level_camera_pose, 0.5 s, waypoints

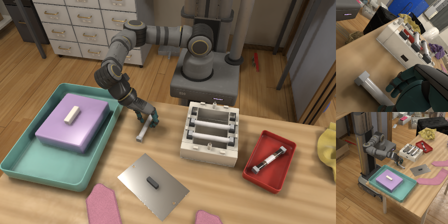R -78 668 542, 0 100 0, 94 0 -33, 25, tips 12 20 104, 18 58 105, 3 58 105. Base. Camera 689, -1 75 66, 100 1 0
R480667385500600500594500467025t500500500i500500500m500500500 B500500500

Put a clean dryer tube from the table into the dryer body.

R481669385500600499594500466015t501508500i500493500m500493500 B501500500
